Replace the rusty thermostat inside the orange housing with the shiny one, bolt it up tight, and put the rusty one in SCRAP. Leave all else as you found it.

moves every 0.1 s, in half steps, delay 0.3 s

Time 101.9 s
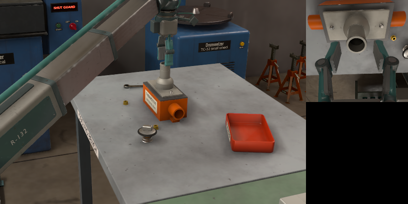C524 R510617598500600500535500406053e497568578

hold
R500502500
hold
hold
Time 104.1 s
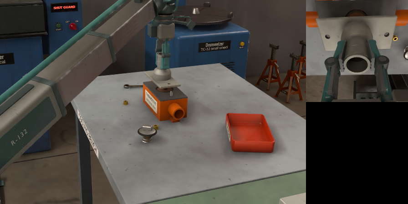C524 R506618596500600500538500407032e493569576

R398564452500482500500
R407576454499482501500
R424582463499484501500
R446586474500486500500
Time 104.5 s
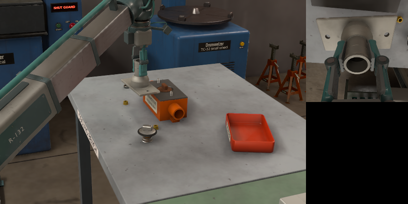C524 R487623587501600500547500412032e475574566

R469574486501490501500
R487554493
R497530497
hold
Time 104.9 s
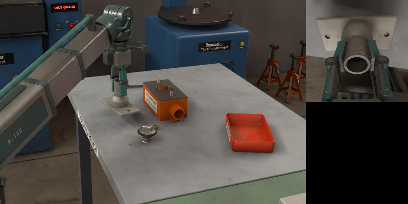C524 R473637580500600500556499417032e462587559

R500502500
hold
hold
R500502500500500500513
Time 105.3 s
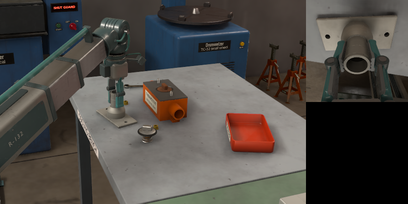C524 R471645579500600500558500419032e460594558

hold
hold
hold
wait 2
R500482500
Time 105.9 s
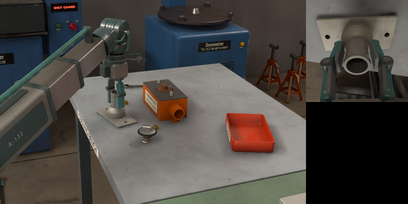C524 R471645579500600500558500419046e460594558

R500452500
R504428501500504500500
R511422506500510500500
R525434511500520500500
R544454521500532500500
